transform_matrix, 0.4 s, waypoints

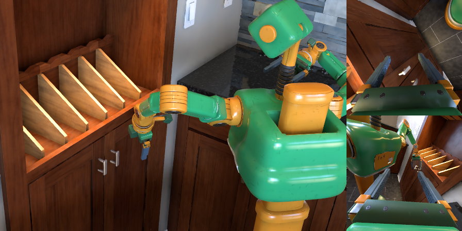R 286 -92 1076, -46 86 -22, 84 50 21, 80. L 244 381 856, 50 -5 -87, -85 -22 -48, 80. Camera -1154 655 1780, 84 -23 -49, -22 -97 8
right matrix: -0.292 0.839 -0.460 0.286 0.085 0.502 0.861 -0.092 0.953 0.212 -0.218 1.076; gripper: 0.080
left matrix: 0.170 -0.851 0.497 0.244 -0.974 -0.222 -0.046 0.381 0.149 -0.477 -0.866 0.856; gripper: 0.080

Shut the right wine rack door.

done
